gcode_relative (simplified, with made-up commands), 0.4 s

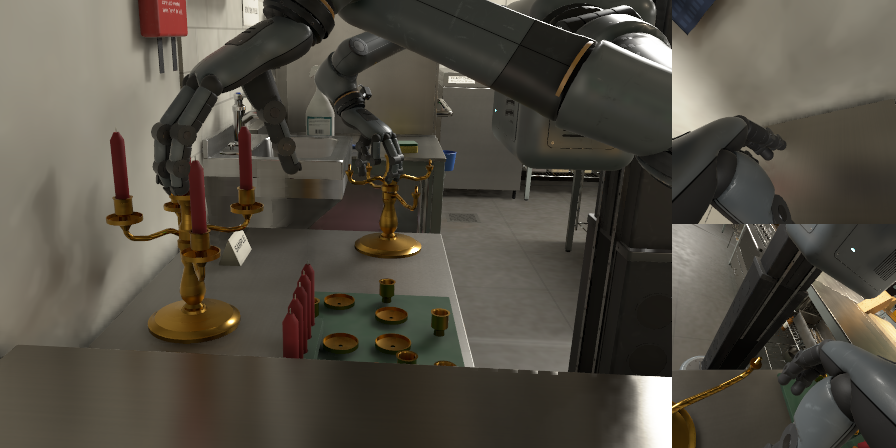R 338 -215 1006, -3 1 -100, -75 67 3, 67, tips 17 5 123, 27 89 124, 6 88 125, -13 41 66. L 461 489 1162, 0 0 -100, -82 -58 0, 96, tips 17 13 122, 29 -106 123, 6 -107 125, -18 -107 121. Base. Camera 321 1035 1280, 8 -95 -30, -100 -8 1

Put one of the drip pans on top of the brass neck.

T1 G91 G1 X19.6 Y82.8 Z-30.5 A-0.3 B-0.4 C-1.1 S67.7
